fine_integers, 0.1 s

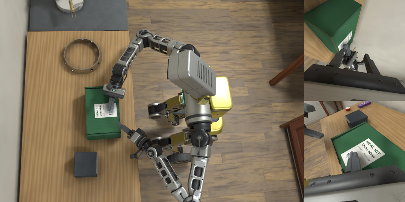R 468 -6 112, 27 78 -57, 94 -33 0, 0. L 413 111 178, 67 -69 -26, 37 0 93, 60. Base. Camera 477 473 1650, -14 -31 -94, -99 9 12
46788,-572,11168,-19420,-13865,-10270,0,41252,11088,17755,16081,9192,3463,5978,0,0,0

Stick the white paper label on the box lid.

45105,-774,11778,-19492,-13889,-10131,17,41344,11078,17699,16085,9194,3463,5978,-3,-8,2
